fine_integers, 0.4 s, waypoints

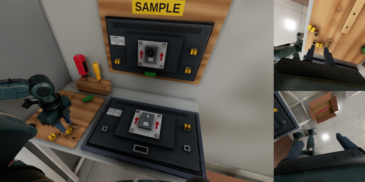R 305 -325 317, 0 0 -100, 0 -100 0, 110. L 270 433 66, 0 -1 -100, 97 23 -1, 31. Base. Head 24 41. Camera 106 34 530, 69 31 -66, 41 -91 0
30484,-32496,31696,31366,-9,-46,11000,27040,43346,6554,19547,24580,-119,3115,0,0,0,4194,7198

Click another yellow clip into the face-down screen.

30505,-32472,31691,31367,-10,-47,11000,26968,43394,3094,19380,24717,-109,3115,-1,0,0,4190,7198
